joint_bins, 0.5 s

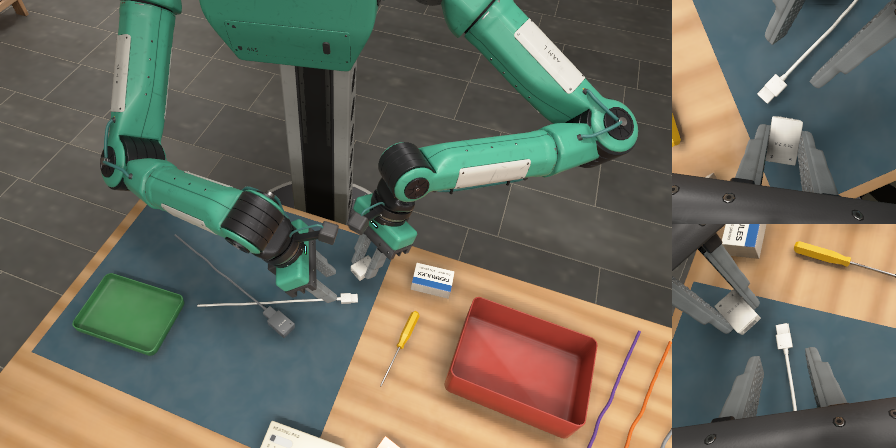R joints 46 3 -54 89 -120 88 -38, 527 147 60, -11 50 -86, 98 22 1, 41. L joints 38 55 -56 128 -125 79 -160, 470 203 47, 26 -23 -94, -69 -73 -1, 27. Torso joints 689. Camera 983 245 850, -59 -11 -80, -18 98 0

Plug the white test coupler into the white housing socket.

129 128 127 126 129 128 126 95 120 136 122 142 122 120 120 0 128
